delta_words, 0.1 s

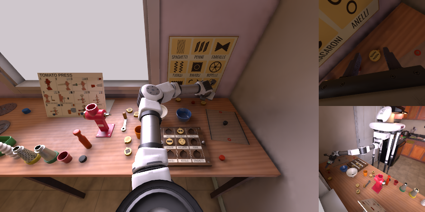R 338 530 664, 36 75 56, 83 1 -56, 56. Base. Head 0 43. Camera 610, 0 68 73, 100 0 0

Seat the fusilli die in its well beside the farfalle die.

R right 3 down 11 away 4 tipnear 1 cw 10 E499499
